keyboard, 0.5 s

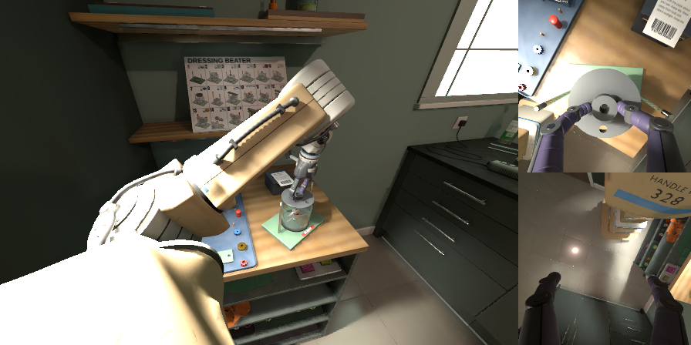R 306 143 -152, 0 100 0, -49 0 87, 126, tips 0 -74 146, 0 74 147. L 139 416 541, -10 99 9, 68 0 74, 33, tips 0 25 145, 0 -25 146. Base. Head 61 31. Camera 569, 0 52 86, 100 0 0

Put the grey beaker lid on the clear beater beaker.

L> a1 f12 x15
